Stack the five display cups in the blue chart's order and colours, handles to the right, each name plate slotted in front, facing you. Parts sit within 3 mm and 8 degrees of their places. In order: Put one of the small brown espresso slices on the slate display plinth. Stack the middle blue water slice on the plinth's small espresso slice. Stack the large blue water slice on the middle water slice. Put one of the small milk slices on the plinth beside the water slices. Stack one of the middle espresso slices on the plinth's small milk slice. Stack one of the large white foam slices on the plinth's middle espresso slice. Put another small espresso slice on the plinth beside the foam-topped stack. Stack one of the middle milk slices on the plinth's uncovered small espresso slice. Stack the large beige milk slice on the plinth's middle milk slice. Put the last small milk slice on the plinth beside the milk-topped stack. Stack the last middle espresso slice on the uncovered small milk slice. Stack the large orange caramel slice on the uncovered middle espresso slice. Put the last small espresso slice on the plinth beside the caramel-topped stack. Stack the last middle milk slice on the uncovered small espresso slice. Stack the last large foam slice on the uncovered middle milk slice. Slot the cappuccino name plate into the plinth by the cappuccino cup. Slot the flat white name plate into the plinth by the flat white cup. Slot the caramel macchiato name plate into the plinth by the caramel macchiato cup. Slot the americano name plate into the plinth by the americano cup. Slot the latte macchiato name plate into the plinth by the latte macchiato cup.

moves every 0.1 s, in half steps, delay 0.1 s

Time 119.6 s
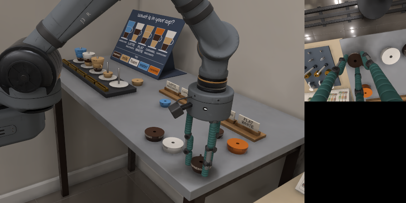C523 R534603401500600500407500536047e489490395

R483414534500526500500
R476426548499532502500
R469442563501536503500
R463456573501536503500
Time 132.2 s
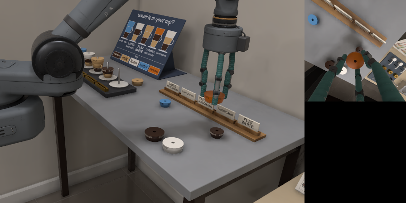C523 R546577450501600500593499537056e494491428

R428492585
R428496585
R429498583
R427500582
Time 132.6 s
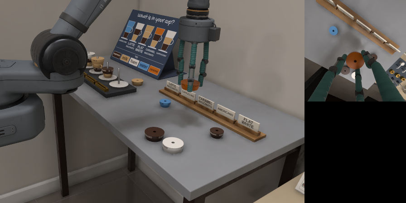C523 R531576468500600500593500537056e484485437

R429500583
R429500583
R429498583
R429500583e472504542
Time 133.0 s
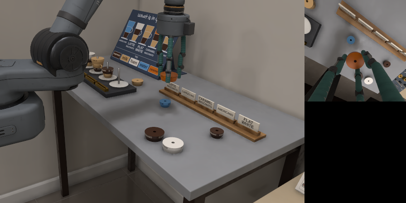C523 R515576487500600500593500537056e476483446

R429500583
R430500581
R429500583501500503500
R428500585
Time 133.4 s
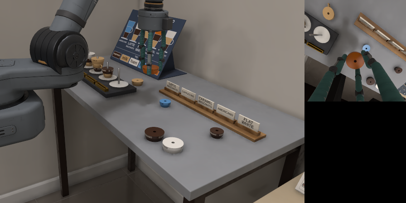C523 R500575505500600500593500537056e469484457

R429500583
R429500583
R429500583
R429500583
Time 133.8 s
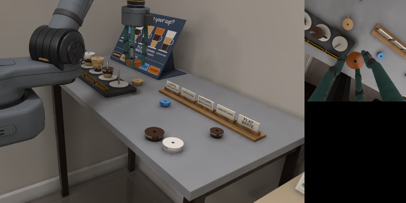C523 R484576523500600500593500537056e462487470

R429500583
R429502583
R430502581
R434504579
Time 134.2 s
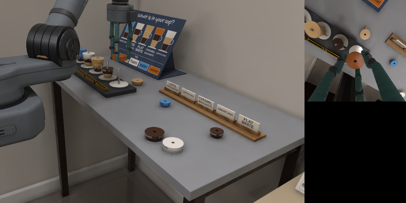C523 R469576541500600500593501537056e453492484

R439506572
R458510553
R475512532
R490516515
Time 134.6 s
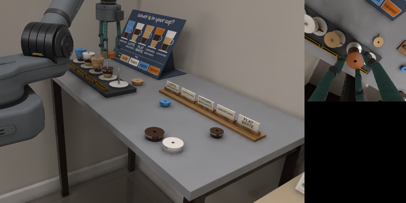C523 R458578555500600499593500537056e445500497

R498516504
R500510500
R500504500
hold
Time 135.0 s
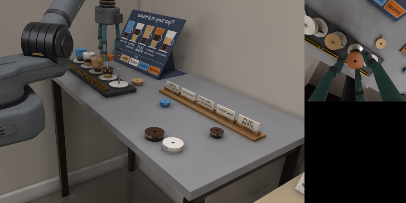C523 R457580556500600500593500537056e445502499

hold
hold
R501504498
R501510498
R500516500
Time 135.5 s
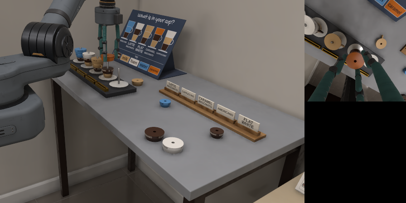C523 R457581556500600500593500537056e445502499

R500520500
R500530500
R502536501
R500532500
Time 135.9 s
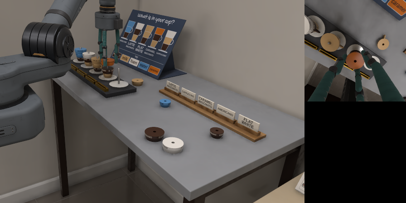C523 R457587556500600500593500537056e445503499

R500520500500500500515
hold
hold
hold
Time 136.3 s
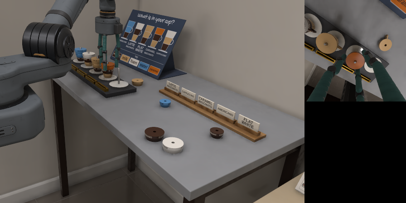C523 R457590556500600500593500537065e446505500

R500500500
hold
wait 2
R500484500
R504466496500500500485
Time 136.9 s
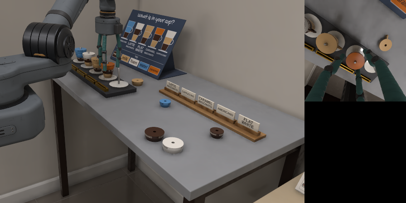C523 R457591556500600500593500537071e446505500

R522456475
R544456453
R561466432
R568480422e545464433
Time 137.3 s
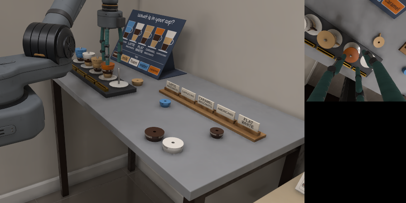C523 R462582551500600500593500537057e448499494

R570490419e546470431
R572492420
R571494421
R571498421
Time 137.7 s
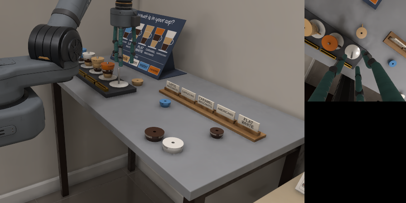C523 R477579534500600501593500537056e457491479

R572500420
R572500420
R570500419
R569500420
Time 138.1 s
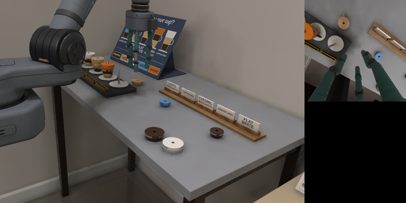C523 R492579516499600500593500537056e465487467

R571500421
R572500420
R572500420
R572500420
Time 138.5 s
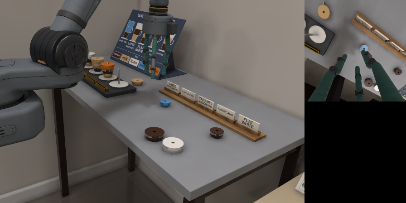C523 R508579499499600500593500537056e473485455

R571500421499500497500
R571502421
R569502420
R572504420
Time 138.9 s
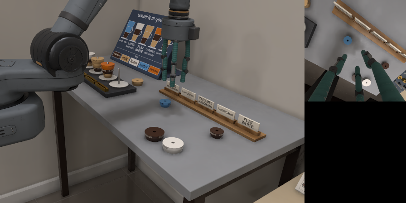C523 R523579481500600500593500537056e480486446

R572506420e543518454
R572510420
R572514420
R570520423
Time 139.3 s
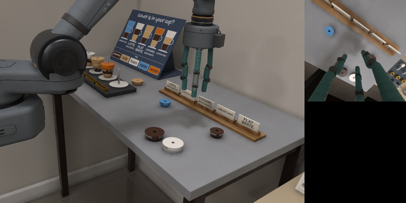C523 R538580463500600500593500537056e489489436

R561532432
R552540441
R534540463
R515536483
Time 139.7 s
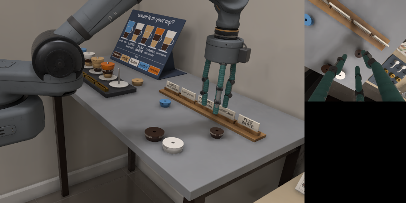C523 R552587448499600500593500537056e499496429

R504528496
R500520500
R499510502
hold
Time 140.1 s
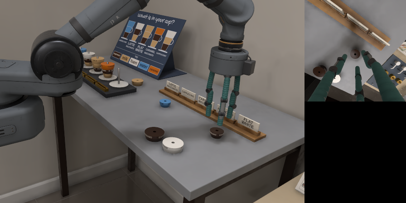C523 R554593446500600500593500537056e501499428

R500500500
hold
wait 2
R501514503
R501532503
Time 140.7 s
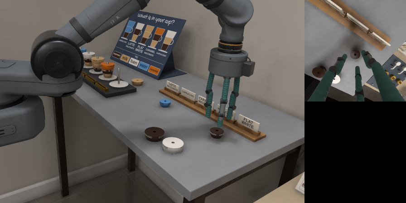C523 R554594446500600500593500537056e501498428

R501550503
R500558500500500500460
R500546500500500500460
R500526500500500500460
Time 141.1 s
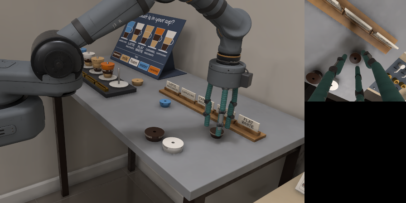C523 R554603446500600500593500537056e504503429

R500510500500500500460
R500502500500500500460
R500500500500500500490
R500500500500500500490
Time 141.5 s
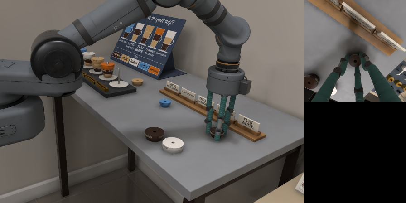C523 R554607446500600500593500537039e505504430

R500500500501500498490
hold
hold
hold
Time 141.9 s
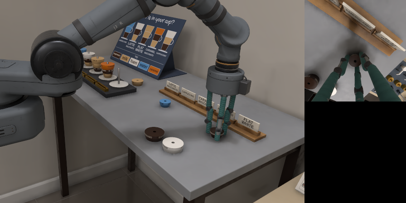C523 R554607446500600500593500537039e505504430

R500484500
R500462500
R492430507
R482410518
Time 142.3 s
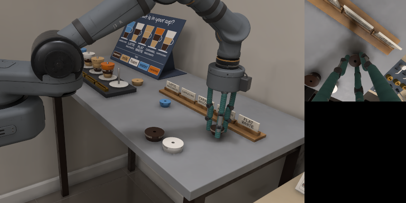C523 R554603446501600500593499537039e504502429

R466410537499500502500
R452422552
R437440567
R429456574
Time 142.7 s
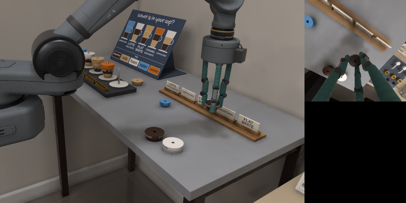C523 R547584453501600501593499537039e495492432

R427470579e455478531
R426480581
R425486579
R423492582
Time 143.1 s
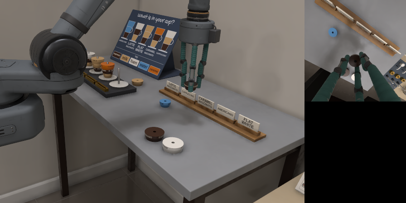C523 R532577470501600500593499537039e484486439

R425496583
R425500583
R424500580
R424500580
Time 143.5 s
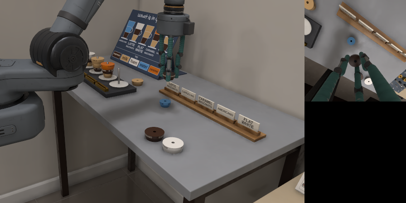C523 R515576488500600500593500537039e475484448

R424500580
R425500583
R426502581
R426502581
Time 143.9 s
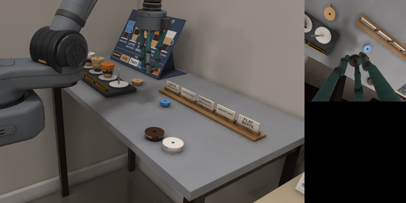C523 R499576506500600500593500537039e467484459

R423502582
R424502580
R430504577502500501500
R436504571
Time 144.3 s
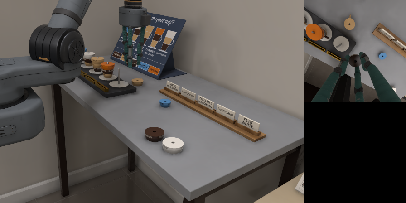C523 R482576524500600500593500537039e459487472

R453508553
R470514532
R487516513
R496516503e505512503
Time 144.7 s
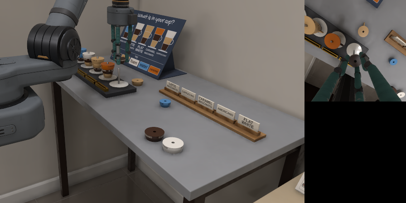C523 R472578536500600500593500537039e454491481

R502512501
hold
hold
hold
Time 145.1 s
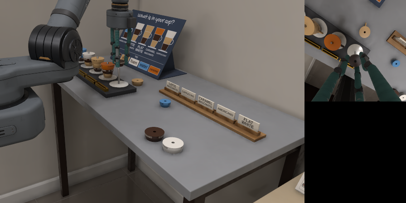C523 R471581536500600500593500537039e455492482

hold
R499504497
R499510497
R498514499
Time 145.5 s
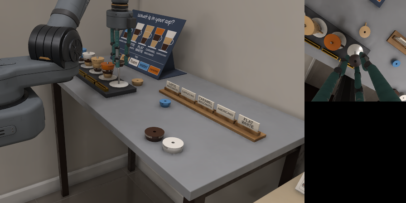C523 R471581536500600500593500537039e455492481

R500516500
R500524500
R500534500
R500546500
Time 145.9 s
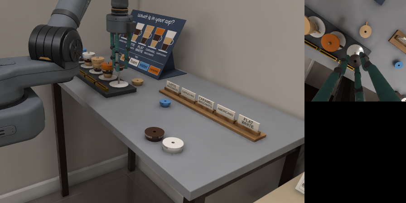C523 R471586536500600500593500537039e455493482

R500552500
R500552500
R500546500
R500532500
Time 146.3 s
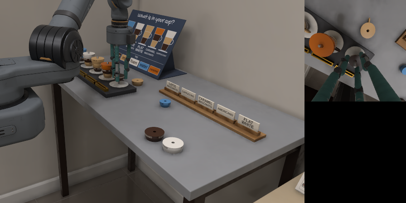C523 R471597536500600500593500537039e456497485

R500516500500500500516
R500506500
hold
hold
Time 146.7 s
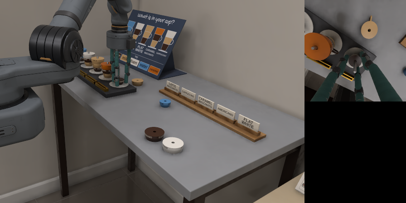C523 R471601536500600500593500537048e457499486

hold
hold
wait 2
R500484500
R500466500500498500500
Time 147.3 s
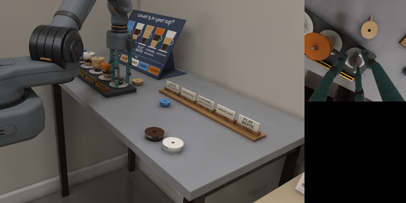C523 R471600536500600500593500537055e457499486

R500450500500488500500
R502444501500476500500
R504452504500468500500
R506466505498464499500
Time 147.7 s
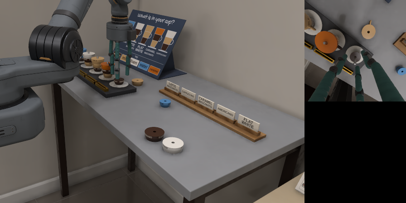C523 R471591536500600501589500545055e456495483

R505476507498464499500
R505480507500464500500
R508482506500464500500
R509482509500464500511
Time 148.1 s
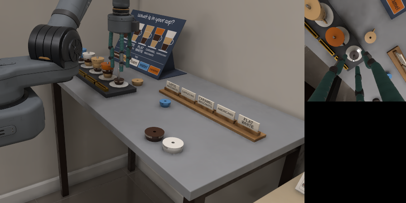C523 R472584538500600500574500567055e455494483

R511484510500464500500
R512486513500464500500
R513488513500464500500
R513490513500464500500
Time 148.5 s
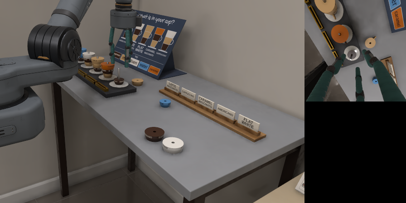C523 R475581540500600500553500585066e456495485

R515492514500464500500
R515494514501462498500
R514496516501464498500
R516498517500464500500
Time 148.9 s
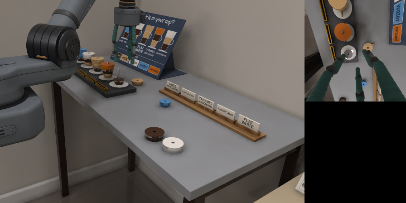C523 R478579543500600500527500596066e457498488

R516500517500464500500
R517502515500464500500
R515502514501464498500
R517504515501464498500
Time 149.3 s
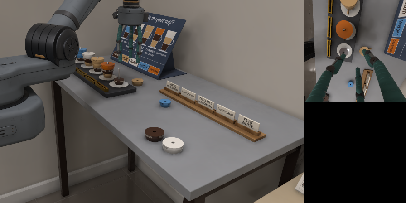C523 R481579546500600500500500600066e459502492

R516504517500464500500
R514508516500462500500
R514510516500462500500
R513512513501464498500
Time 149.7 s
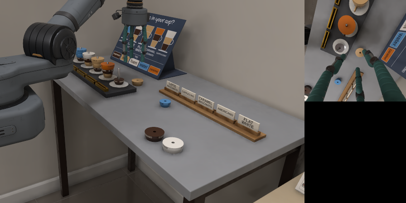C523 R485580550500600500472500596066e460507496

R513516513501464498500
R513520511500464500500
R512526513500466500500
R510534512501470498500
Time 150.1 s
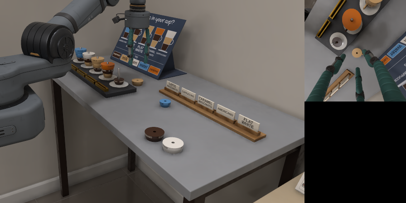C523 R487583552500600500447500585066e462513500

R505536507501480498500
R504536502500490500500
R502528501
R500522500
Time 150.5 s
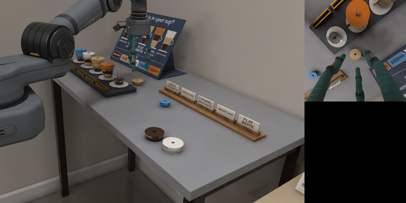C523 R489591554500600500434500575066e463517501

hold
R500502500
hold
hold
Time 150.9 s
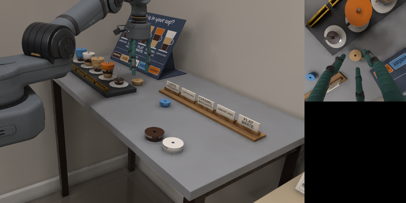C523 R489594554500600500434500575066e463518501

hold
R502516501
R504532502
R504548502
R504556502500502500460
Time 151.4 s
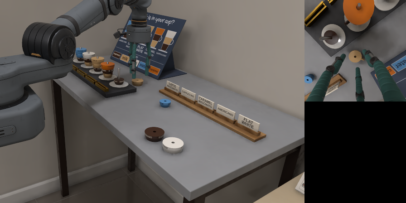C523 R489598554500600500434500575066e463519501

R502546501502500501460
R500526500502500501460
R500510500500500500460
R499502502500500500460
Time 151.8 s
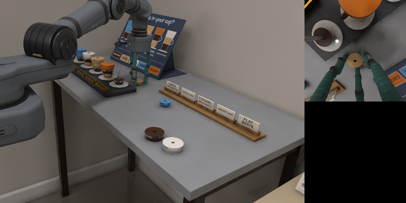C523 R490607554500600500434500575050e465523501

R499500502500500500490
R500500500500500500490
R501500498500500500490
hold
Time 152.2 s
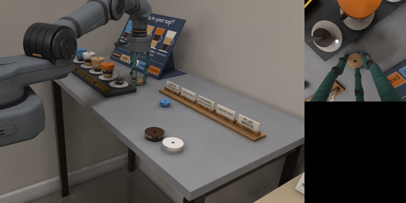C523 R490607554500600500434500575047e465523502

hold
hold
R500484500
R500466500500502500500
R500448500500512500500
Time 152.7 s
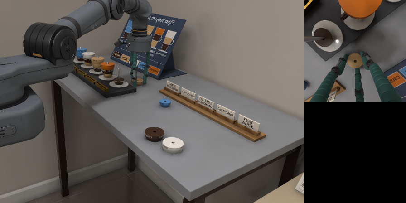C523 R490606554500600500434500575047e465523501

R498444499500524500500
R498452499500532500500
R497466496499534502500
R497474496497536501500
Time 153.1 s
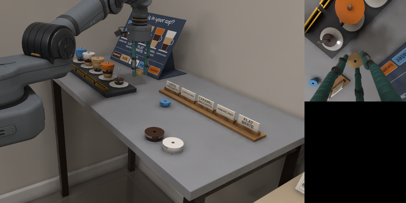C523 R489595554500600501447499585047e463518501

R497478496498536499500
R496480498500536500500
R497480496500536500500e503496495
R497478496500536500500
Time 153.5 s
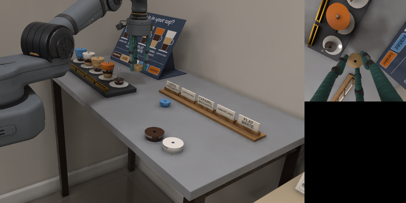C523 R489589553500600500472500596047e463516501

R497480496500536500500
R496480496500536500500
R494480495500536500500
R494480495500536500500
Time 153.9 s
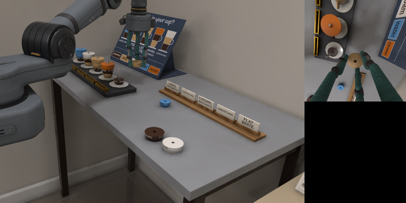C523 R488585553500600500499500600047e462514499

R493480492499536502500
R491480491499536502500
R491482491500536500500
R489484490500536500500
